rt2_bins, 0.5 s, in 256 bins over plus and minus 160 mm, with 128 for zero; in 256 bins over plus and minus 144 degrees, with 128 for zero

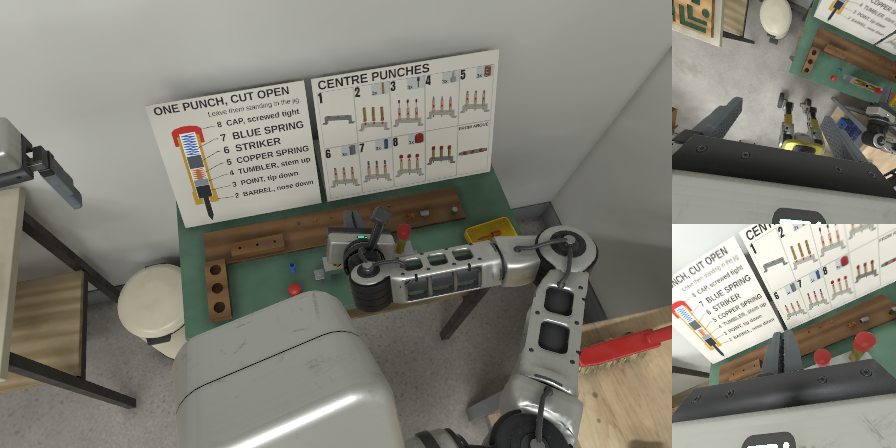R 505 -170 221, 85 -15 -51, -26 -95 -15, 4. L 472 254 540, 0 0 -100, 0 -100 0, 110. Base. Camera 102 -10 1024, 44 -14 -89, -31 -95 0

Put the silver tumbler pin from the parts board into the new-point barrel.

0 118 151 103 120 123 139 255 128 128 128 128 128 128 0 128 128 128
